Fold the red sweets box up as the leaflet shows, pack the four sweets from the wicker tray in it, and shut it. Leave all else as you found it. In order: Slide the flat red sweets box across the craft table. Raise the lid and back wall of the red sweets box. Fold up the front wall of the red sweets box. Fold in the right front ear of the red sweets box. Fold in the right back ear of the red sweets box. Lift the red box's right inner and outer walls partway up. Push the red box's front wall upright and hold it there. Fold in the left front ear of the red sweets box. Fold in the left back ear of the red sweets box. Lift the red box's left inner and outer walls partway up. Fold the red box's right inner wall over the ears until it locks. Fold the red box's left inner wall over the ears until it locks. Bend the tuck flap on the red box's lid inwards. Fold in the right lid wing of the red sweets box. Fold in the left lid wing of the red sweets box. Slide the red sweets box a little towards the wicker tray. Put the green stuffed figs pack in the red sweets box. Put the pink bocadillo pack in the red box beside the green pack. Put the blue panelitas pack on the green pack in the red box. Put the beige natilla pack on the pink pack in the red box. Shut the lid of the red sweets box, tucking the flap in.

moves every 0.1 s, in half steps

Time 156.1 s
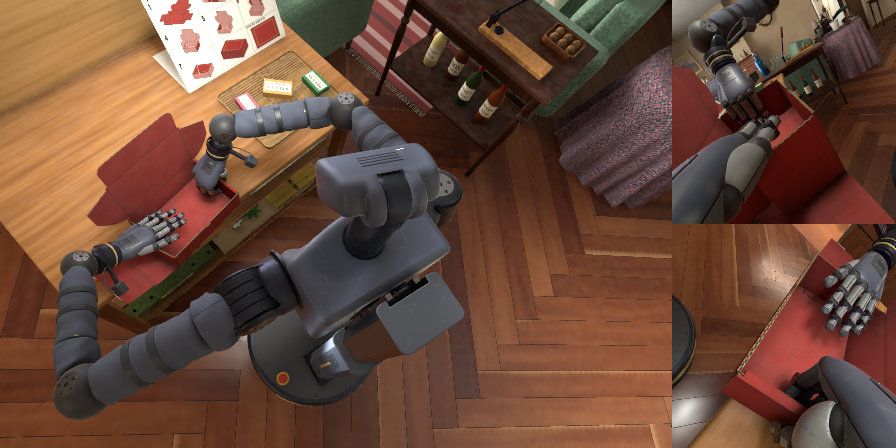C567 R456778385514597518440522423005t515540622i520559624m504560623r488562620l472562609e537713412 L422783337531594517441532426027t550394574i527357597m505349605r482355597l460378586e417716247

R502508496493500505500t500499500i501501500m500501500r500502500l500502500
R505512494491500505500t500499499i501503500m500503500r500503500l500504500 Ll500501501
R505512492491500505500t501498499i500504500m500504500r500505500l500504500 Ll500501501
R502502496491500507500t501498499i500505500m500505500r500505500l500505500
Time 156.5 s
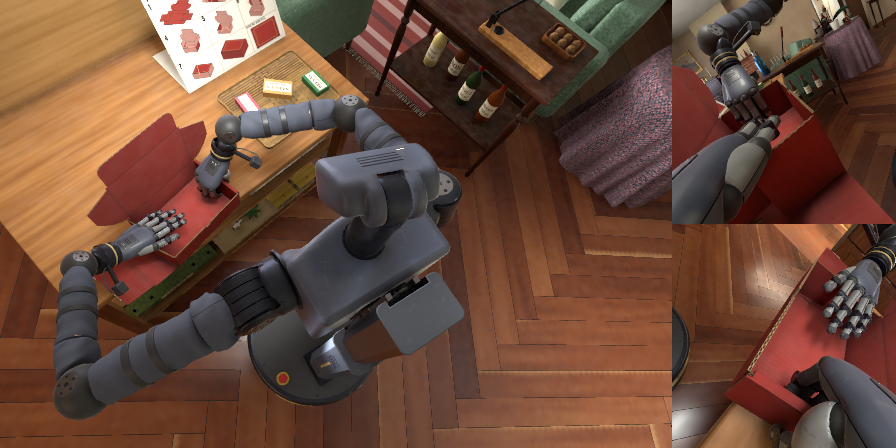C567 R457780384509599511439515422013t514535622i521563624m504564623r488566620l472566609e541716413 L422783337531594517441532426027t550394574i527357597m505349605r482355597l460379586e417716246

R500490500491500507500t501491501i500505501m500504501l500507500 Ll500501501
R500478502491500505500t501489502i500504501m500504501r500502501 Lt502501500
R500464502491500505500i500503501m500503501r500501501
R500448504491500505500t500496501i500502501m500502501
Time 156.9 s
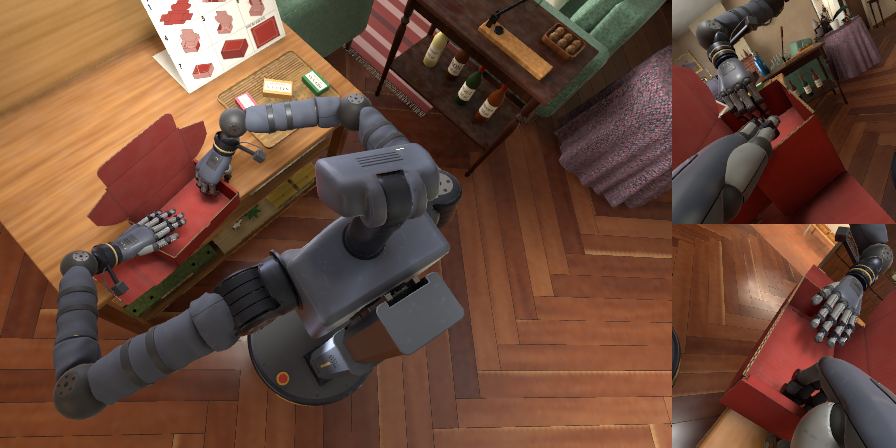C567 R457774384504600505439507421028t515525624i521567625m504568624r487569621l472572609e544716415 L422783337531594517441532426026t549394574i527357597m505349605r482355597l460379586e417716247

R500436502491500505500t500499501i500502501e511476513 Lt502501500
R498426502493500505500e507468513 Ll500499500
R498428502496500504500e507470511
R500456500498500502500e503482506
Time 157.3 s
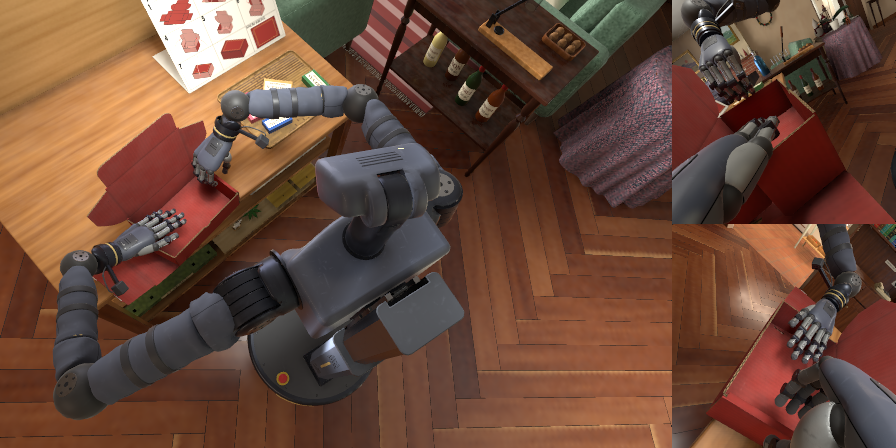C567 R457760384501600501438501421030t515524624i521569626m504569625r487569621l472572609e546710417 L422783337531594516441532426026t548394574i527357597m505349605r482355597l460378586e417716247

R498486500e502492502 Lt502501501l500499499
Ll500499498
Ll499498498
R500502502
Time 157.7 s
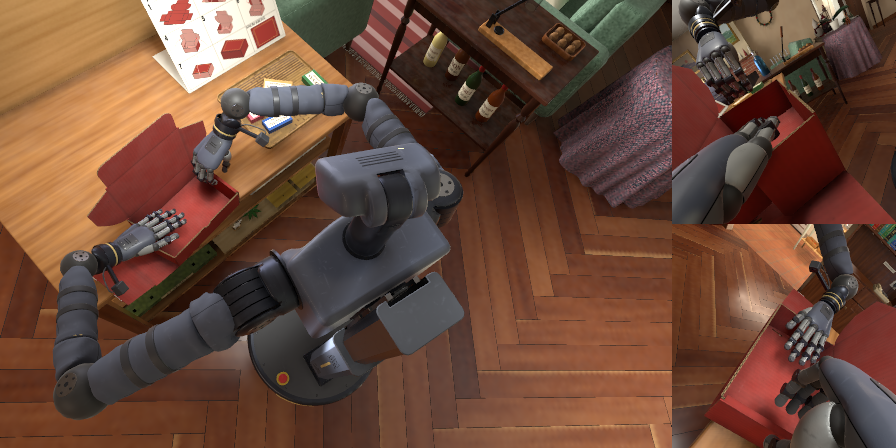C567 R457758384500600501438501421030t515525624i521569626m504569625r487569621l472572609e546709418 L422783337531594516441532426027t549394574i527357597m505349605r482355597l460376584e417716247

R500504518498496500500
R503506534498494500500 Ll500499499
R501516530500496500500 Ll500501500
R500524516 Lt503500500
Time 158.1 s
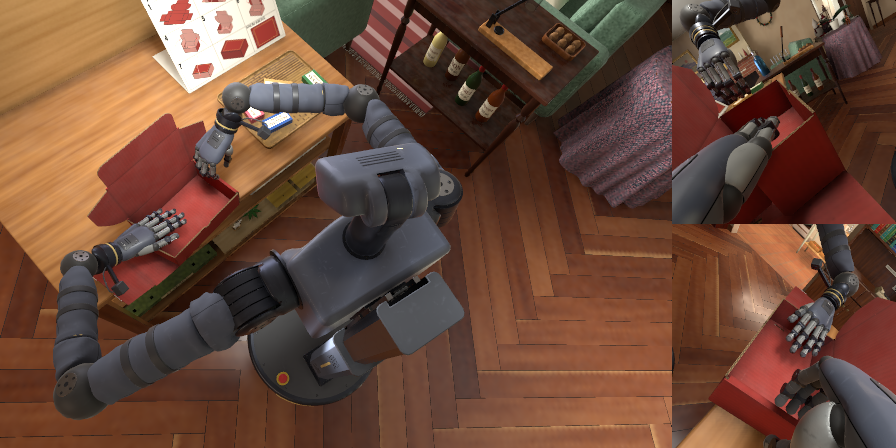C567 R458760389500600500441500419030t515525624i521569626m504569625r487569621l472572609e547711418 L422783337531594516441532426026t549394574i527357597m505349605r482355597l460376584e417716247

R500524504 Ll500500499
R498520502 Ll500501501
R498526502i500501500m500501501 Lt499500500
R500530504m500502501
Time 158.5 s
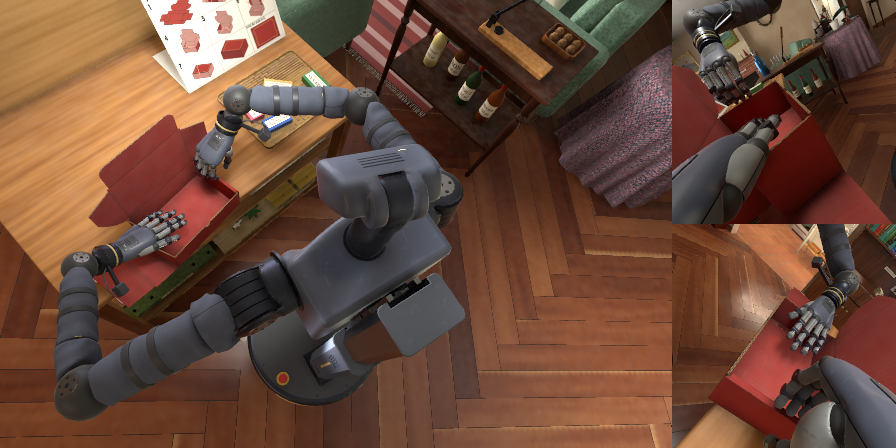C567 R457762389499600499441499419027t515524624i521567625m504566624r487569621l472572609e547713417 L422783336531594517441532426026t550394574i527357597m505349605r482355597l460377584e417716246

Ri500503501m500504502 Ll500500501
Ri500504501 Lt504502500
Ri500504501m501505503 Ll500501501
Ri500505501 Ll500500501
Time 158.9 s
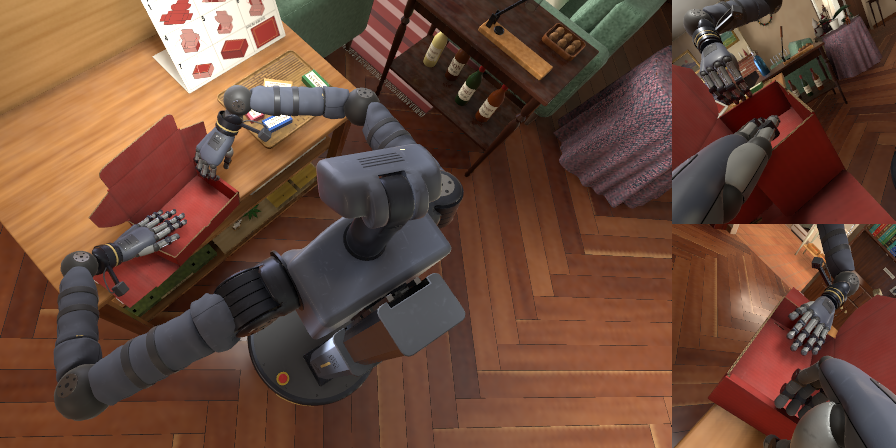C567 R457762389498600499441498419028t515524625i521567625m504567623r487569621l472572609e547713417 L422783337531594516441532426026t550394574i527357597m505349605r482355597l460377585e417716247

Rm500506504
Rm500506504 Lt503501501
Ri499505502 Le513530495
Rm500507505 Lt501501501l500500499e523550490
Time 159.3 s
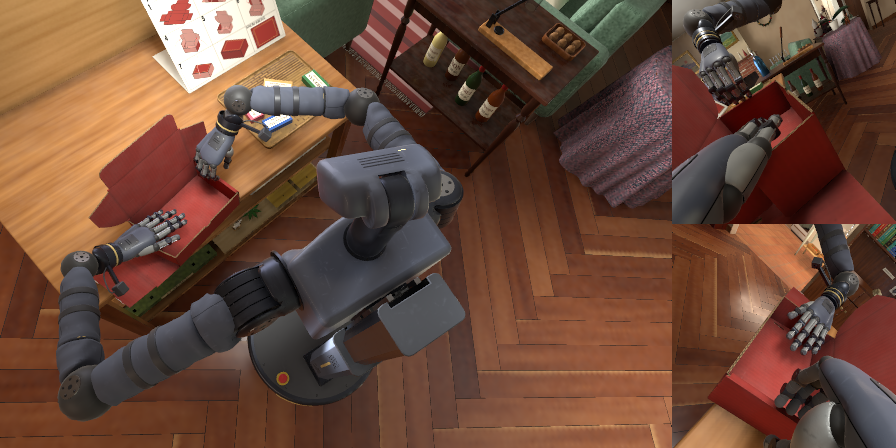C567 R457762389498600499441498419028t515524625i521568625m504568624r487569621l472572609e548713417 L422783337531594517441532426027t552395574i527357597m505349605r482355597l460377585e418718246

Ri500506502 Lt501501500e529558491
Lt502501500l501500500e533562495
Rm500508505 Lt504502500l501501501e536566498
R502528504i500498499 Le540570502
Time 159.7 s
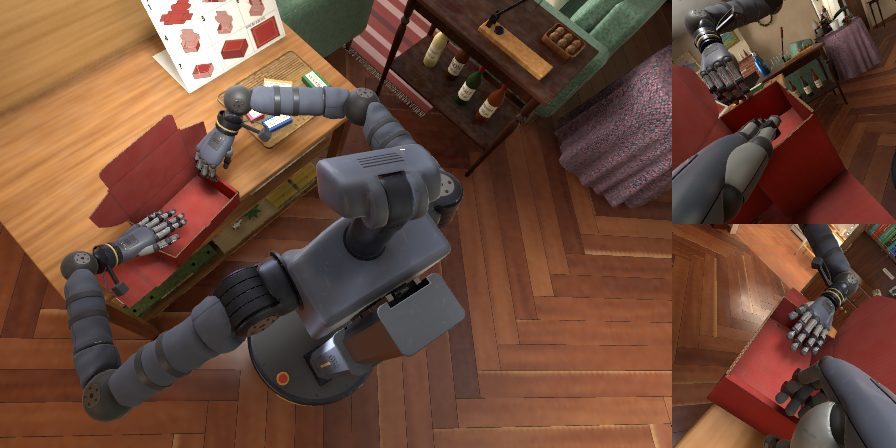C567 R457762389498600499441498419031t515524625i521574627m505567624r487569621l472572609e548713417 L422783337531594517442532426027t550395574i527357597m505349605r482355597l461377585e424729245

Ri500496499m499510505 Lt503501500l500501501e542572506
Ll500501501e539562508
Rm499511506
Rm499512506 Lt500500501l499501501
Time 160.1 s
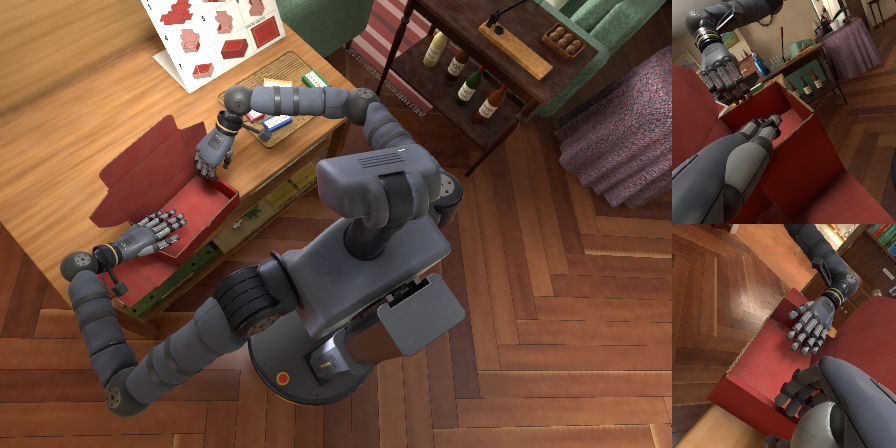C567 R457762389498600499441498419029t515524625i521570626m504567624r487569621l472572609e548713417 L422783336531594516442532426027t552395574i527357597m505349605r482355597l461379586e430740247

Lt499500500
Rm499513506
Rm499514506 Lt501500500
L502510500t502501500l500499500
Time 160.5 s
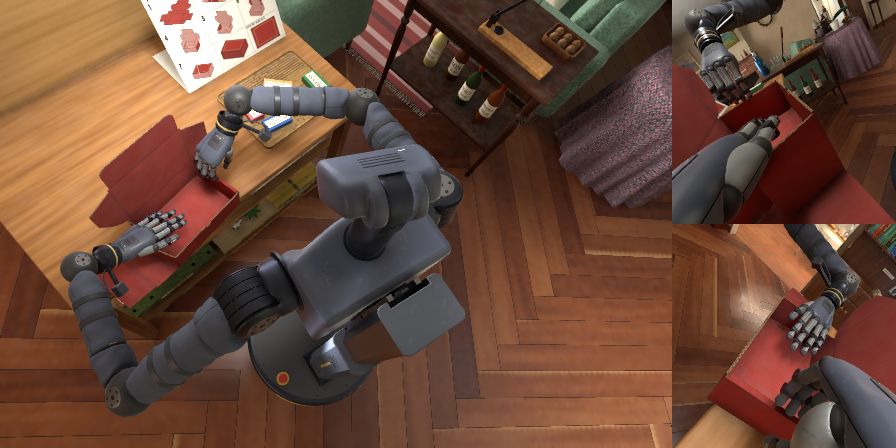C567 R457762389498600499441498419029t515524625i521570626m504567624r487569621l472572609e548713417 L422783336531594516441532426027t550394574i527357597m505349605r482355597l460379587e430740247

Rm499515506 L502490500
L497464494502498500500l500498499
Rm499516506 L482434478504494500500t501500500l500499498
R502528504503500494500 L466428456506490501500t504501501l500498498
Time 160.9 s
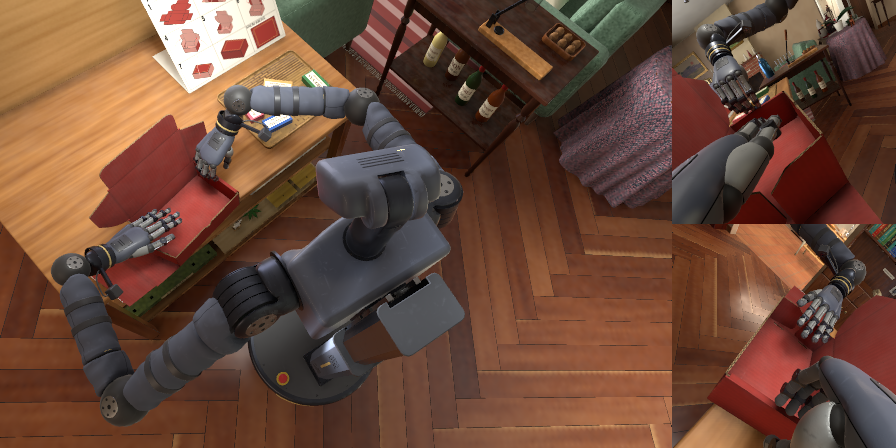C567 R457762389498600499441498419029t515524625i521570626m504567624r487569621l472572609e548713417 L420773333530593519443534425027t551395574i527357597m505349605r482355597l460378587e430736243

R502528504m499517507 L450452435510484501500t504501501l500499499
L438476419512480501500l500498498
Rm499517506 L435488411512478501500l500499498
L435490411512478501500
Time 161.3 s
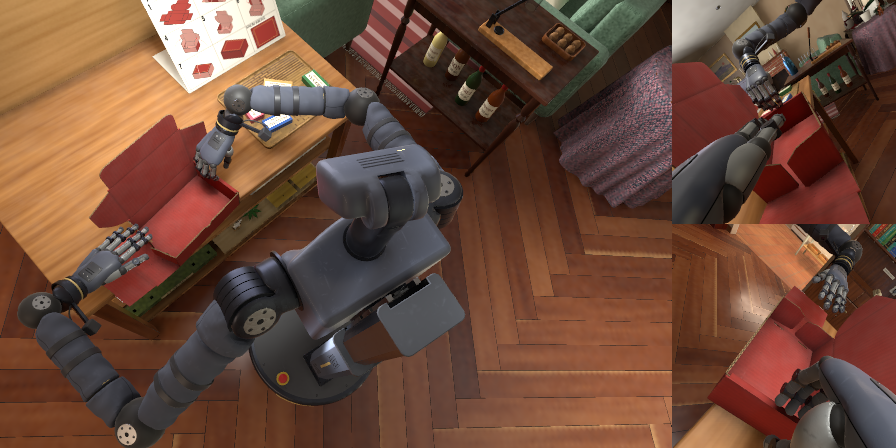C567 R457761389498600499441498419029t515524625i521570626m504568625r487569621l472572609e548713417 L408766316525591532455540420028t555396575i527357597m505349605r482355597l460377586e439736233

Rm498517506 L435490411512478499500
Rm498518506 L435492411510478499500l500499499
L435492411510478501500e518498486
L443494426510482501500l499498498e509494489
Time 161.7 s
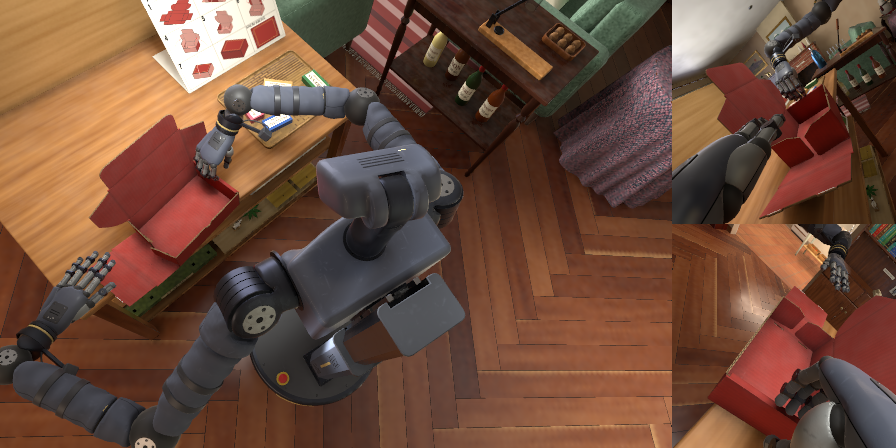C567 R457761389498600499441498419030t515524625i521570626m504568625r487569621l472572609e548713417 L394763297518588544468547418028t555396575i527357597m505349605r482355597l460377586e445737228

Rm498518505 L468500461l499498498
Rm498519505
L496504504498500500500
hold
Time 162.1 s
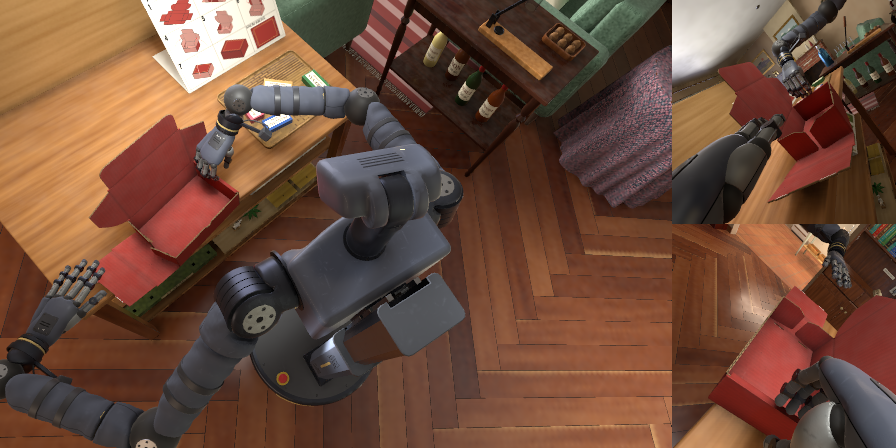C567 R457762389498600499441498419030t515524625i521570626m504569625r487569621l472572609e548713417 L392763294517587546469549418028t555396575i527357597m505349605r482355597l460376584e446737228

Ll500501501
Rm499519506
L494506503
L491506505
hold
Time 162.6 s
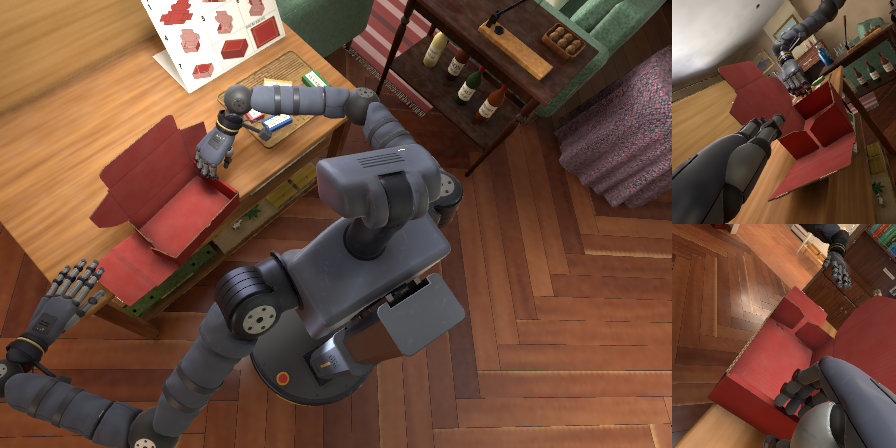C567 R457762389498600499441498419030t515524625i521570626m504569625r487569621l472572609e548713418 L392763294517588545469548418028t555396575i527357597m505349605r482355597l460377585e445737228

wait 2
Lt503501500i500501502m500499498
Lt517516509i498508509m500503502r500502502
Rm498520506 Lt522544527i496521519m500517512r502510509l502503503
Lt504573543i495529522m499531516r504523518l505505507
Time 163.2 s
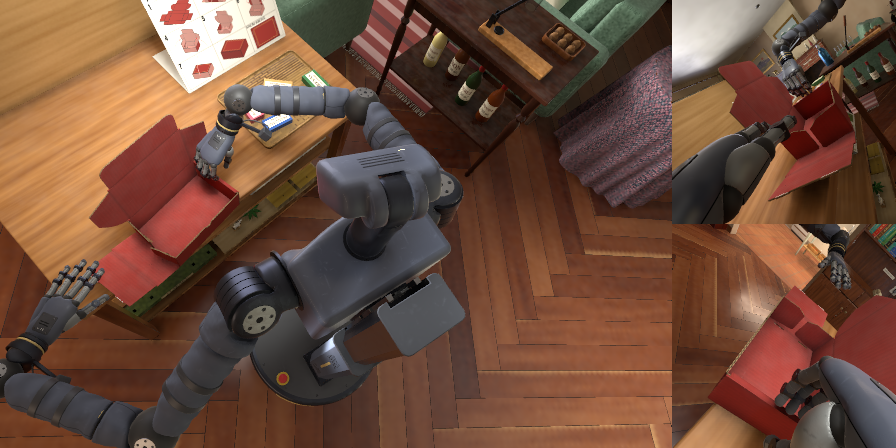C567 R457762389498600499441498419030t515524625i521570626m504569625r487569621l472572609e548713418 L392763294517587545469548418032t565404580i526361602m505353609r482356598l460377585e445737228

Lt463589541i496527517m499534514r504526518l509512512
Rm498520505 Lt445574524i498517509m500527506r503525514l509513512
Lt452545506i499509504m500514502r502518508
Lt475522498i500504502l503504503
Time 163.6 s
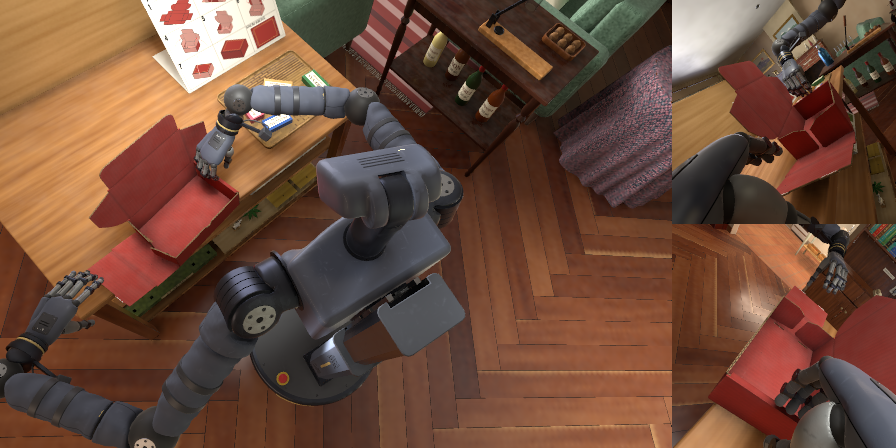C567 R457762389498600499441498419030t515524625i521570626m504569625r487569621l472572609e548713418 L392763294517587545469548418092t533498626i521391623m504391625r487386619l469390598e445737228

Lt488509498l502505503
Ri500499499 Lt494504499r500501500
Lt498501499l501503502
L513504509494492499500l500500501
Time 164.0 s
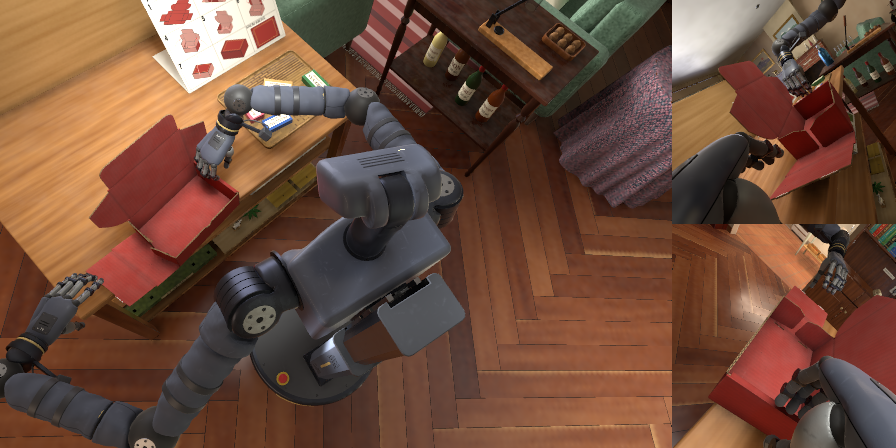C567 R457762389498600499441498419030t515524625i521569625m504569625r487569621l472572609e548713418 L392763294517587545469548418096t515512623i521394624m504393625r488393622l472396602e445737228

L550504527482476502500
L578502542474464503500t500501500
L589502549469458505500
L587510551469458505500e581504470
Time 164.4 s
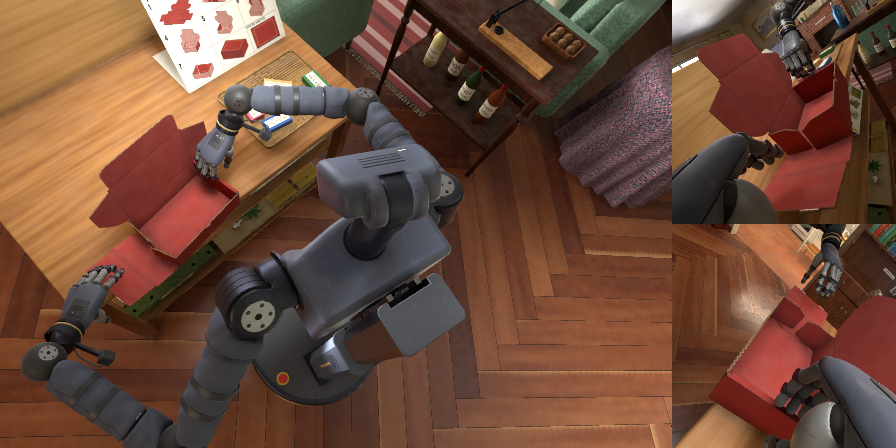C567 R458762389498600499441498419030t515524625i521569625m504569624r487569621l472572609e548713417 L406764301505595531489532406096t515513623i521394624m504393625r487393622l472397603e461738220

Ri500500501 L575522552474458501500e564514486
Rm498519506 L561528550480462500500e541512496
L546528545486472499500
Rm498518506 L534524540490482499500
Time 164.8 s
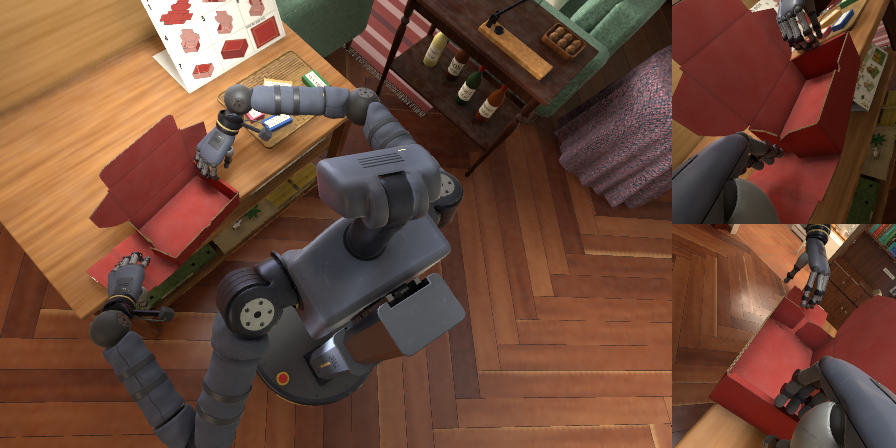C567 R458762389498600499441498419030t515524625i521569626m504570625r487569621l472572609e548713418 L420769310497599516515516402096t515512623i521394624m504393625r487393622l472397603e470740218

L523516534496490500500
L515508530
L513506527
Ri500501499 L512506523
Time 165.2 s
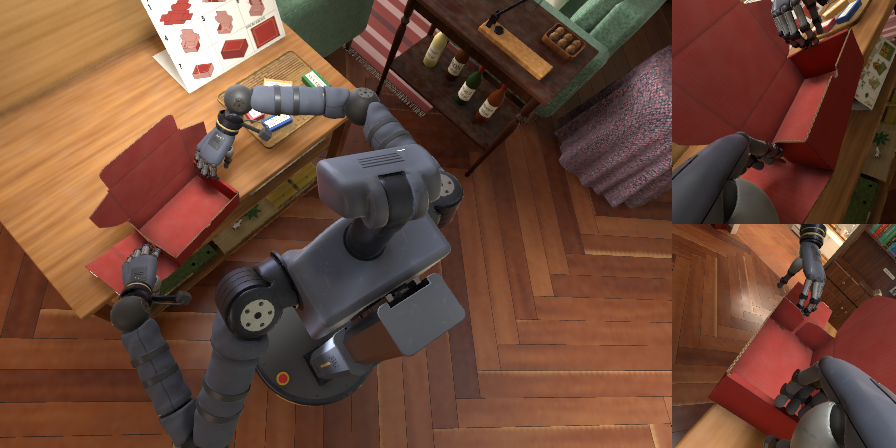C567 R458762389498600499441498419030t515524625i521569626m504569625r487569621l472572609e548713418 L425771316497599514519514403096t515512623i521394624m504393625r487393622l472397603e469742220

L505504515
hold
hold
Rm499518506 L491500493t500495501i500501500m500502500r500502500l500502501
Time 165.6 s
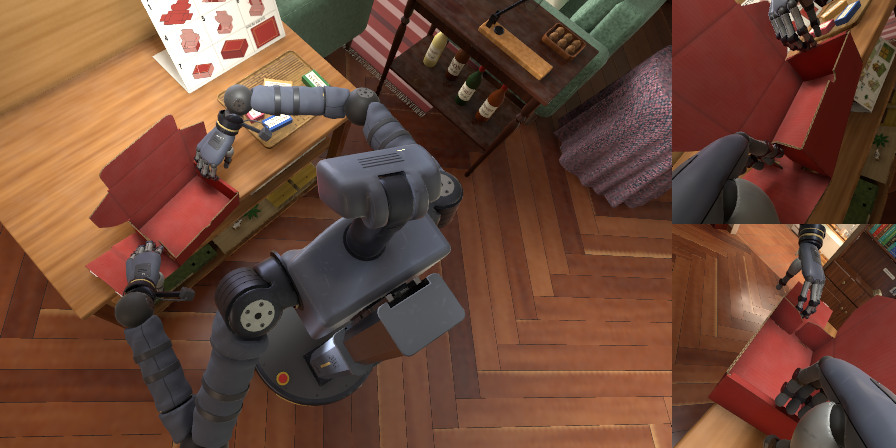C567 R457762389498600499441498419030t515524625i521570625m504569625r487569621l472572609e548713418 L426771318497599514519514403096t515512623i521394624m504393625r487393622l472397603e468743221

Ri500500501 L482498482500502498500t500486501i500510501m500511500r500510500l500508504
L471488469502506498500t500484501i500513501m500513500r500512500l500510505
L460478458506512501500t500487500i500514500m500513500r500512500l500505502
L445466444512522501500t500495500i500505500m500506500r500510500l500505502
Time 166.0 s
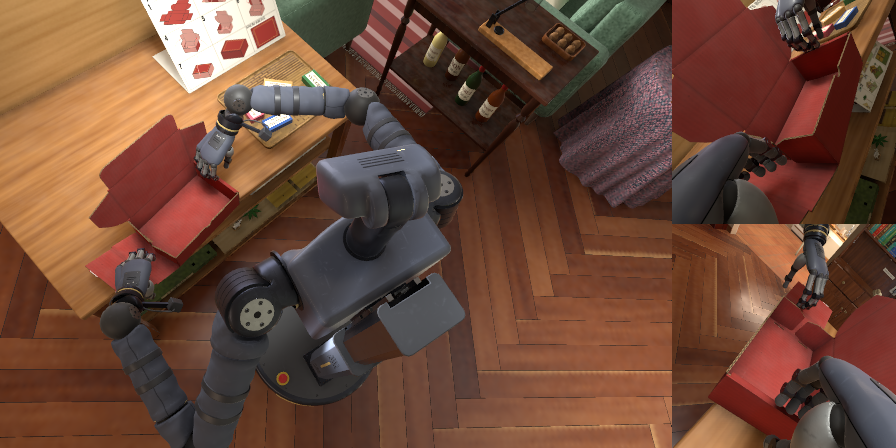C567 R457762389498600499441498419030t515524625i521570626m504569625r487569621l472572609e548713418 L421768312498599517514517402074t515496624i521408625m504406625r488405622l472407608e469739218

Rm498517506 L430460435516530500500t500497500i500505500m500505500r500505500
L414472433522536498500t500496500i500502500m500501500r500504500
L406490438526538497500t500492500i500505500m500501500
L401504444527540495500t500501500i500501500m500502500r500501500
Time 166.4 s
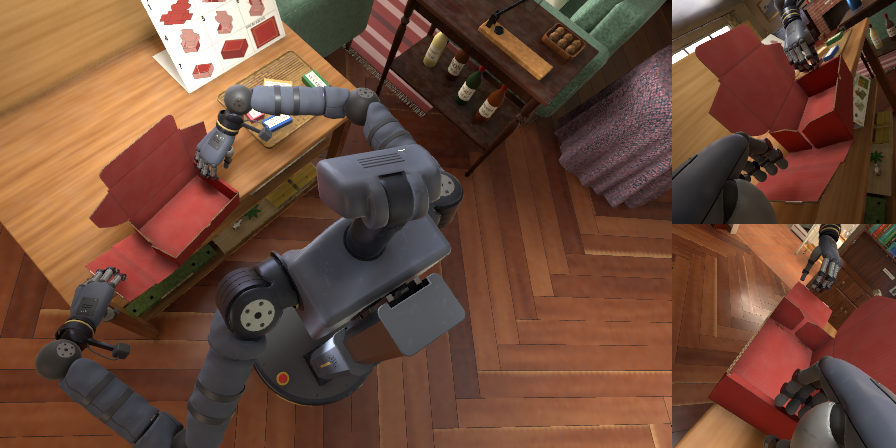C567 R457762389498600499441498419030t515524625i521570626m504569625r487569621l472572609e548713418 L405761298504595532490533406065t515491624i521413625m504410625r488412622l472410609e462738220

Ri500499499 L407514450524538496500t500503500
L435534471520528498500t500504500
L466554495512518497500
L491562511
